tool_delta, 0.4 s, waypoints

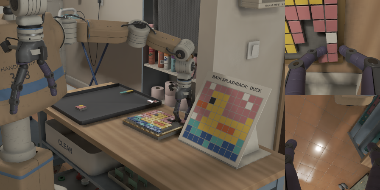R -259 330 952, 0 100 0, 44 0 90, 126, tips 0 -74 146, 0 74 147. L 182 651 1640, 1 100 -1, 74 0 67, 21, tips 0 20 146, 0 -18 147. Base. Camera 688, 0 32 95, 100 -1 0

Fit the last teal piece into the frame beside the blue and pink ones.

R500500500500500500500i500500500 L500500498500500500499t500500500i500499500 B500500500
